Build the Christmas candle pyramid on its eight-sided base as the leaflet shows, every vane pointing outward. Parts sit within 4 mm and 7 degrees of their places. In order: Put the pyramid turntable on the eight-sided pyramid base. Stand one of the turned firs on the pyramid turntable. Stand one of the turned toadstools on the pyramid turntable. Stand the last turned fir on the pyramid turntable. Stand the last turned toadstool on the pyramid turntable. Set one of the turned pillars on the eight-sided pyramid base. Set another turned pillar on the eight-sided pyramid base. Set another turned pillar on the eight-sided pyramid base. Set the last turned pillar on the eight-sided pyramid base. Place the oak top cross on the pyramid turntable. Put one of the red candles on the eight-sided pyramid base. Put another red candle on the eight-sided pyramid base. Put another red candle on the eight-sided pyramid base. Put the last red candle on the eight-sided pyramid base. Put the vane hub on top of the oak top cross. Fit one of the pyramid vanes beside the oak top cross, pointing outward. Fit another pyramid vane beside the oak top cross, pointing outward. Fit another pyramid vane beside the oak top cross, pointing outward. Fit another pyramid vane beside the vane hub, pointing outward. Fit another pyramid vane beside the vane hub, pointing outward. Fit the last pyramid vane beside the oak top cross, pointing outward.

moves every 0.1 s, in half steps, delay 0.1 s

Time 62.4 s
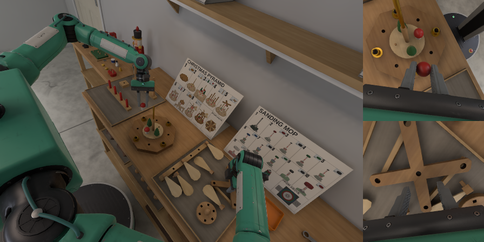C548 R581683318500600500495500400052e548610232 L475658403506587451401500488027e385594452

L579512456500542498500e625514459
L564532464500536498500
L542554474500524500500
L521560487500514500500
L506550496
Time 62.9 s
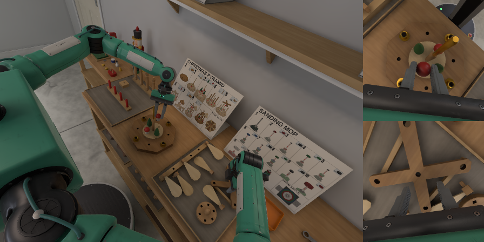C548 R581683317500600500495500400052e548610232 L496664391486587452404500527027e415600442

L500530500e510516495
L496512500e502502498
L496500500502500498500
L498498500
hold
